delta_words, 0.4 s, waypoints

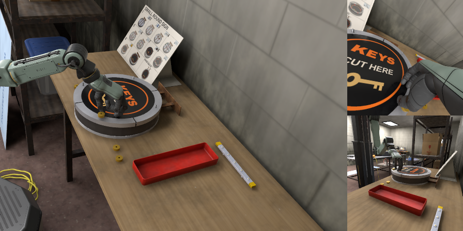R -123 807 1080, 0 100 -1, 100 0 7, 33, tips 20 31 148, 31 82 150, 8 83 150, -13 48 80. Base. Camera 908, 9 59 80, 99 -16 0

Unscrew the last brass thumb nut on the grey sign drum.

R left 28 up 2 near 23 tipaway 0 open 1t499499500i500500500r500500500 B500500500
